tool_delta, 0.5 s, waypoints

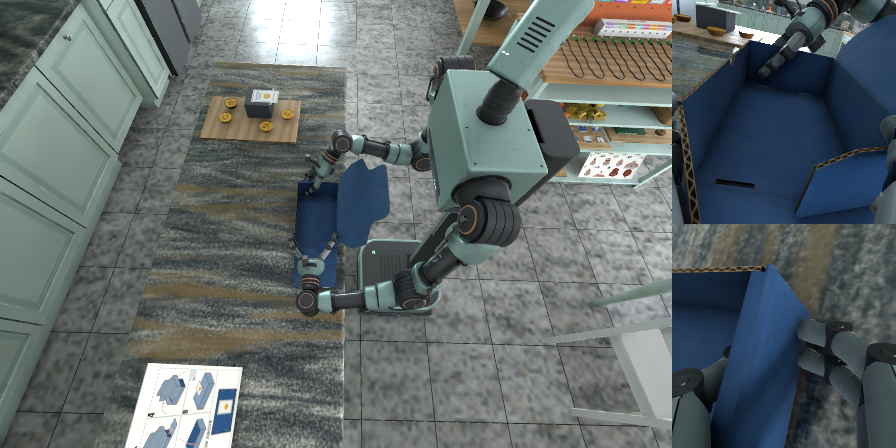R -82 1003 654, -55 70 -44, -26 36 90, 15, tips 0 -16 144, 12 17 145, -12 16 145. L -51 965 432, 1 7 100, 99 -15 0, 126, tips 0 79 143, 12 -80 144, -12 -78 145. Base. Camera 1910, 3 89 45, 100 -3 0

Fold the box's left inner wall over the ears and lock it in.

R501500498500493504485t500521490i500482493m500482493 L491500500500500505500t500497501i500500500m500505502 B500500500
